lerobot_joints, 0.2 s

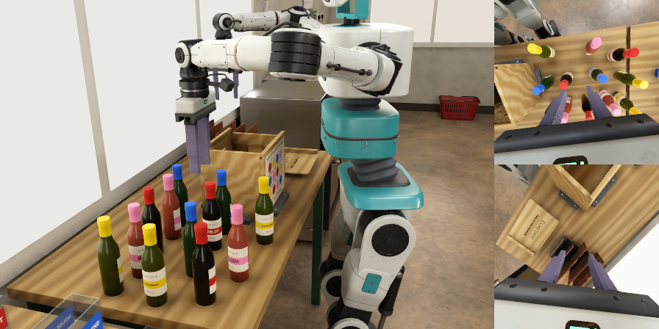R joints 126 63 -120 98 -74 90 -75, 451 -370 294, 0 0 -100, 96 27 0, 57. L joints 110 52 -108 103 -78 86 -147, 458 262 252, 0 -1 -100, 26 97 -1, 50. Torso joints 397. Base. Camera 284 1287 614, 6 -94 -34, -100 -5 -3
{"right_j1.pos": 125.7, "right_j2.pos": 62.5, "right_j3.pos": -120.2, "right_j4.pos": 97.5, "right_j5.pos": -73.9, "right_j6.pos": 90.2, "right_j7.pos": -74.8, "right_grip.pos": 45, "left_j1.pos": 110.4, "left_j2.pos": 52.1, "left_j3.pos": -107.6, "left_j4.pos": 102.8, "left_j5.pos": -77.8, "left_j6.pos": 85.9, "left_j7.pos": -146.6, "left_grip.pos": 39, "t1.pos": 396.9, "forward.pos": 0.0, "left.pos": 0.0, "turn_left.pos": 0.0}

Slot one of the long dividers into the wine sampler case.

{"right_j1.pos": 124.7, "right_j2.pos": 64.4, "right_j3.pos": -121.2, "right_j4.pos": 95.7, "right_j5.pos": -75.9, "right_j6.pos": 89.3, "right_j7.pos": -69.3, "right_grip.pos": 40, "left_j1.pos": 110.4, "left_j2.pos": 52.1, "left_j3.pos": -107.6, "left_j4.pos": 102.8, "left_j5.pos": -77.8, "left_j6.pos": 85.9, "left_j7.pos": -146.6, "left_grip.pos": 39, "t1.pos": 397.0, "forward.pos": 0.0, "left.pos": 0.0, "turn_left.pos": 0.0}
